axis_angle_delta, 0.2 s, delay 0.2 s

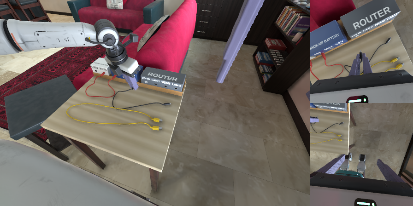R 364 -83 347, 0 0 -100, 0 -100 0, 128. L 532 286 90, 27 -7 -96, -26 -97 0, 10. Base. Camera 143 29 482, 62 24 -75, 37 -93 0

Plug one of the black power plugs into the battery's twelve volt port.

right position: 0.0 0.0 0.0; rotation: -0.81 -0.58 -0.03 0.1
left position: 0.6 5.8 -2.4; rotation: 0.01 -0.10 1.00 15.5; gripper: 0.0
base: 0.0 0.0 0.0
